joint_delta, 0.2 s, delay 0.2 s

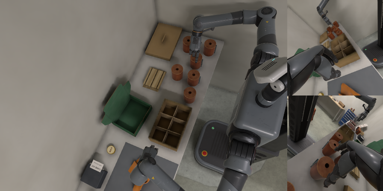R joints 12 86 -22 105 122 -75 -87, 432 -365 151, 1 2 -100, -13 99 2, 70, tips 17 -13 122, 29 104 124, 6 44 77, -13 41 66. L joints -9 82 13 114 118 -79 -62, 428 364 244, 0 -1 -100, -17 99 -1, 26, tips 16 -25 124, 25 -68 125, 6 -68 125, -13 -40 67. Torso joints 722. Base. Camera 255 445 1468, 27 -29 -92, -91 -39 -14

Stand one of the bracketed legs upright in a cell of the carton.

R485503498499504531507497t500501500i500499500m500500499r500500499 L500500500501500500500500t500500500i500500500m500500500r500500500 B500500500
